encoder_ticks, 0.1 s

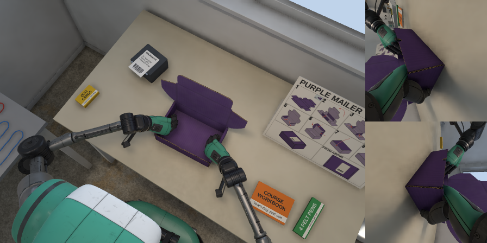R joints 40 54 -51 114 55 -38 -52, 524 -117 23, 67 -3 -75, 5 100 1, 5, tips 16 36 124, 21 56 124, 4 57 124, -13 58 120, -27 60 109. L joints 41 50 -51 113 50 -46 -57, 530 116 22, 70 10 -71, 1 99 15, 5, tips 12 -37 123, 21 -57 125, 4 -56 123, -12 -57 120, -27 -62 109. Torso joints 240. Base. Camera 161 -154 1197, 31 17 -93, 45 -89 -1
2500,2660,1466,3340,2668,1620,1459,5,16,36,124,21,56,124,4,57,124,-13,58,120,-27,60,109,2517,2620,1468,3334,2619,1526,1396,5,12,-37,123,21,-57,125,4,-56,123,-12,-57,120,-27,-62,109,240,0,0,2048

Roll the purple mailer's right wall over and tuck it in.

2499,2663,1462,3338,2666,1625,1448,6,16,35,124,20,57,124,4,58,124,-13,59,120,-27,62,109,2522,2626,1475,3314,2693,1538,1369,6,13,-36,123,21,-58,125,4,-58,123,-12,-59,120,-27,-64,109,239,0,0,2048
